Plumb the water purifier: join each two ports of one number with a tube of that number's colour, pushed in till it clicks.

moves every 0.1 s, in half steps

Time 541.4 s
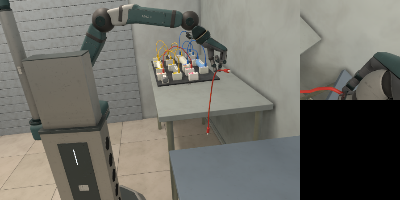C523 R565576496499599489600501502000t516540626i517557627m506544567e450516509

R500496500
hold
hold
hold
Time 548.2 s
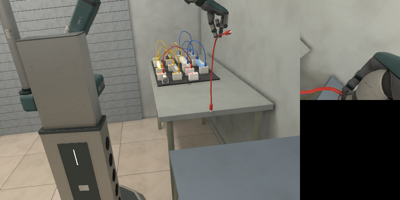C523 R565540496499599489600501501000t516540626i517557627m506544567e450479509

hold
hold
hold
hold
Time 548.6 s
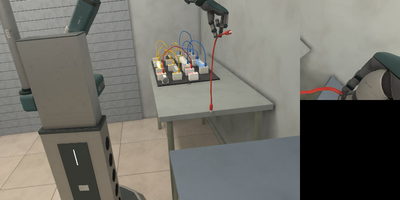C523 R565540496499599489600501502000t516540626i517557627m506544567e450479509

hold
hold
hold
hold
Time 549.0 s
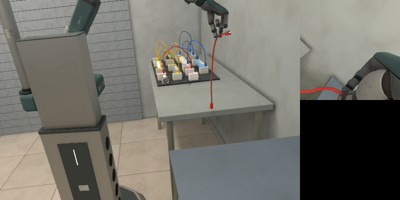C523 R565540496499599489600501502000t516540626i517557627m506544567e450479509

B502500500
B510500500
B522500500
B535500500
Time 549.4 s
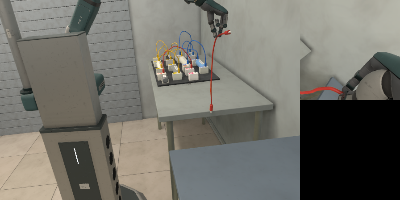C523 R566540499499599489600501501000t516540626i517557627m506544567e450479513

B545500500
B555500500
B562500500
B567500500
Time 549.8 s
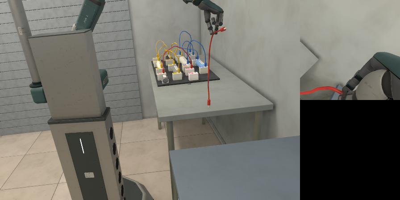C523 R567540520499599489600501501000t516540626i517557627m506544567e451479535

B568500500
B569500500
B566500500
B561500500
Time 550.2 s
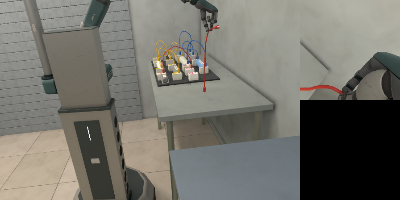C523 R568540549499599489600501502000t516540626i517557627m506544567e452479562

B554500500
B545500500
B534500500
B522500500
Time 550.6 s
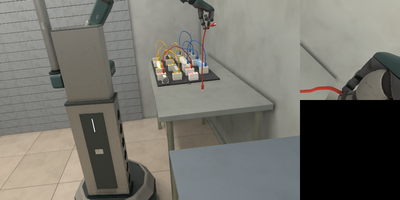C523 R569540568499599488600501502000t516540626i517557627m506544567e454479582

B510500499
B506500496
B512500489
B524500481
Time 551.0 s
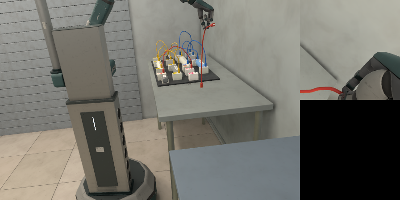C523 R570540569499599489600501500000t516540626i517557627m506544567e454479585

B535499472
B543499465
R500500498 B551498458
B559497454
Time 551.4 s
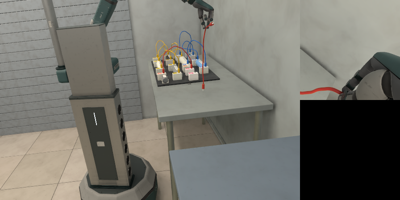C523 R570540571498599489600501491000t516540626i517557627m506544567e456479598

B564497449
R500500502 B569497447
B571496444
B573496441
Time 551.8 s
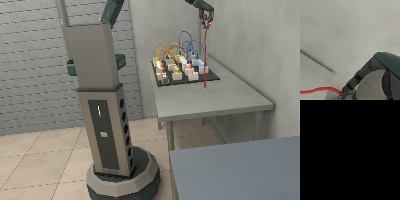C523 R571540574496599489597501476000t516540626i517557627m506544567e463479618

B573496443
B571496445
B568496446
B563497451
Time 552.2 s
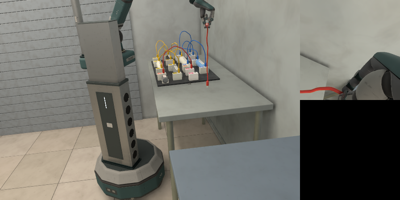C523 R573540577495599490592501460000t516540626i517557627m506544567e473479637

B557497457
B550498461
B542498467
B533499475
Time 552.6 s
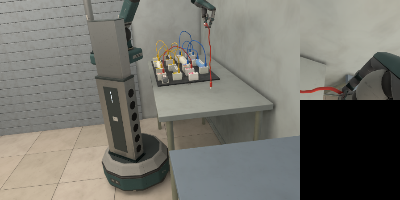C523 R575540579493599490586501450000t516540626i517557627m506544567e482479651

R500498500 B522499483
R500498500 B512499491
hold
hold
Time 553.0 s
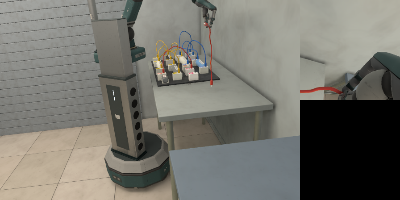C523 R576540580493599491585501447000t516540626i517557627m506544567e486479655

hold
hold
hold
R528502512500496498500 B500500500
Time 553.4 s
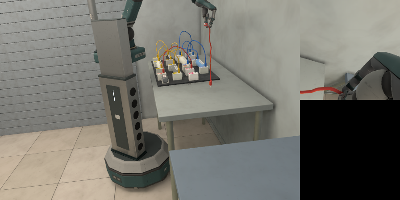C523 R575540580493599491585501447000t516540626i517557627m506544567e485479654

R558504521502494498500
R580508530502492498500
R584508531501492496500
R585508535501492496500
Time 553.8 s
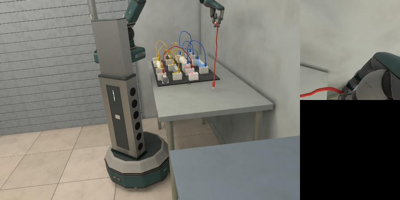C523 R589541585495600491587500452000t516540626i517557627m506544567e493484653

R585506535501492496500t500508497i501487496
R587508535501492496500
R587508535501494496500t500509497m500500499
R584510533501494494500t500511496i502486495
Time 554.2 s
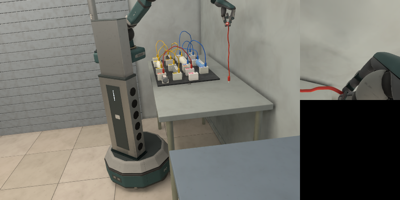C523 R607542592498600493590498456000t515539625i516556627m506544567e504493651

R576518530501496496500t500512496i502485495m500501498
R531542515503502495500t501513496i503484495m500501498
R479566497504508497500t501514495i503483494m500501498
R441574485504512497500m500500498
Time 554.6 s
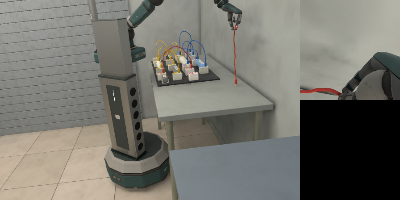C523 R614551595501600495590497456000t516539625i516555627m506545564e509497651

R430574481504514497500
R429576477504516497500t500513496i502484495
R429576477504516499500t500510497i502487496
R427576475504516499500t500508498i502489497m500500501
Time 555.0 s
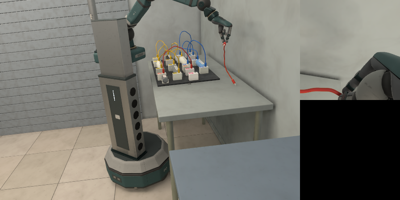C523 R600566591502600497584497446000t515539625i516555627m506545563e501490651

R427576477504516499500m500500503
R429576477504516499500
R429574475504516499500m500499502
R427574475504516499500
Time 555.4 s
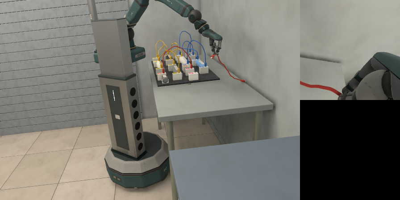C523 R586582586503600500578498437000t516539626i516555627m506544566e497489649

R427576475504516499500t500509497m500500501
R427576477504516497500
R427576475504516497500
R427574475504518497500
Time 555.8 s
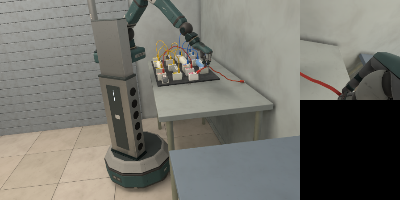C523 R571597582505600502570498428000t516538626i516555626m506544567e495490644

R427574475504518499500
R427576475504518499500
R427576475504518497500
R427576477504518497500
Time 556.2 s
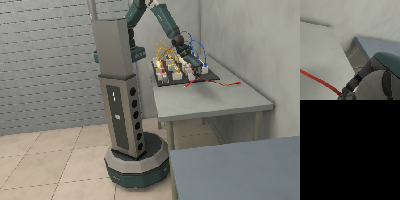C523 R557613577507600504560500420000t516538626i516555626m506544567e494494638

R427576477502518498500
R431574477502518498500
R438570478504516497500
R448562482502514498500
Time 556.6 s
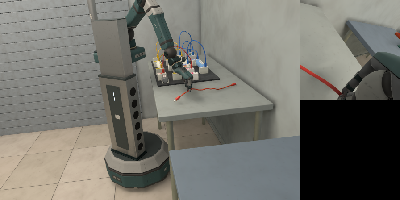C523 R543628573509599505549500413000t516538626i516555626m506544567e493501629

R459556484502512498500
R468550487502510498500
R476542488502508498500t500509497
R485524492t500505498i501495498m500499502
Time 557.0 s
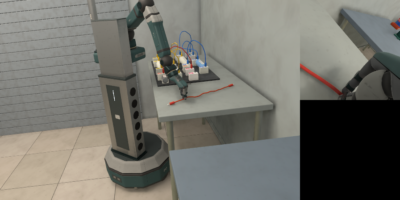C523 R537639570511599506543501410000t516538626i516554626m506544567e493507623

R493508497500502500500t499496499i499505500m500499505
Rt499491499i498512500m500500506
Rt499491499i498517500m500500505
hold
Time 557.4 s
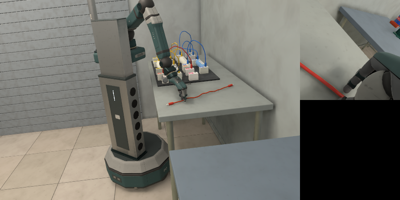C523 R536640570511599506542501409008t515530625i515563627m506544573e493508623

Rt500497500i500504499
hold
hold
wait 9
R520482513499500496500
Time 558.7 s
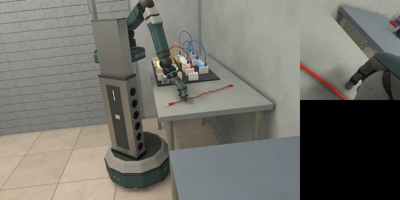C523 R536640570511599506542501409013t515527625i515567626m506543574e493508623

R543462526500500490500
R565444538502502486500
R580438546503502483500
R591440550503502479500
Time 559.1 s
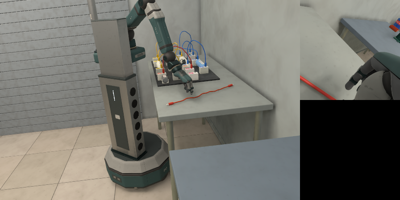C523 R548630577520598507541498409013t515527625i515567626m506543574e496502630

R598448555504502477500
R600462557506502477500
R605476558508500476500
R607488560508500476500
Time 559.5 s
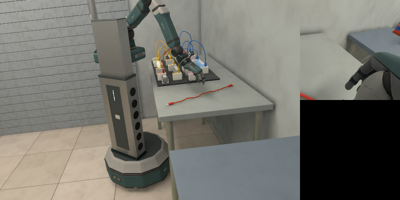C523 R568621588535593510539495408013t515527625i515567626m506543574e502500638

R607496562510502476500
R603504560510502476500
R600510557510502476500
R594520554513502478500
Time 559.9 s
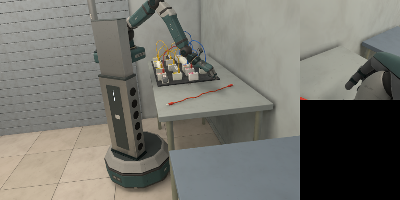C523 R590621600550585516538495408013t515527625i515567626m506543574e511505643

R589528550513502480500
R578538546511502482500
R569546539509502482500
R558548533508502485500
